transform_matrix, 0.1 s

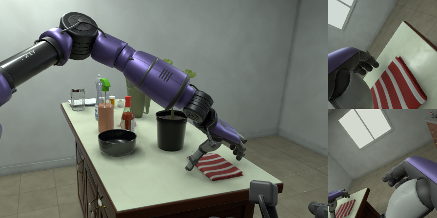R 636 -22 243, 21 91 -37, 97 -22 0, 168, tips 26 -19 216, 37 182 218, 7 183 219, -22 184 213, -49 181 180. L 938 560 27, 3 38 -92, -100 -1 -3, 168, tips 30 41 203, 37 -202 204, 7 -206 203, -22 -204 198, -48 -197 168. Camera 285 -315 555, 40 87 -28, 91 -41 4
right matrix: 0.081 0.975 0.207 0.636 0.361 -0.222 0.906 -0.022 0.929 0.001 -0.370 0.243; gripper: 0.168; thumb: 0.026 -0.019 0.216; index: 0.037 0.182 0.218; middle: 0.007 0.183 0.219; ring: -0.022 0.184 0.213; little: -0.049 0.181 0.180
left matrix: 0.022 -0.999 0.027 0.938 -0.925 -0.010 0.381 0.560 -0.380 -0.033 -0.924 0.027; gripper: 0.168; thumb: 0.030 0.041 0.203; index: 0.037 -0.202 0.204; middle: 0.007 -0.206 0.203; ring: -0.022 -0.204 0.198; little: -0.048 -0.197 0.168

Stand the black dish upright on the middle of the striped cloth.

right matrix: 0.080 0.975 0.207 0.636 0.361 -0.222 0.906 -0.022 0.929 0.002 -0.370 0.243
left matrix: 0.023 -0.999 0.025 0.938 -0.925 -0.011 0.380 0.560 -0.380 -0.032 -0.925 0.027; thumb: 0.026 0.044 0.201; index: 0.037 -0.207 0.201; middle: 0.007 -0.207 0.202; ring: -0.022 -0.208 0.196; little: -0.049 -0.204 0.163
